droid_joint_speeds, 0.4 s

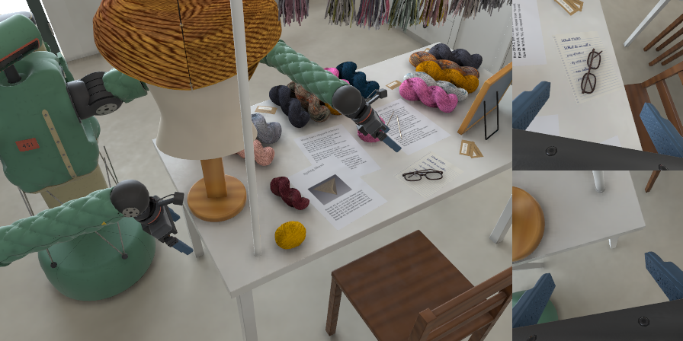R joints 92 5 -75 79 94 -80 -12, 791 298 179, 1 44 -90, 100 -6 -1, 110. L joints -31 104 26 73 65 -59 72, 751 1023 172, 39 61 -69, 91 -38 18, 110. Torso joints 398. Camera 1558 198 1131, -65 28 -70, 44 89 -5

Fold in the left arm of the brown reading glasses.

done
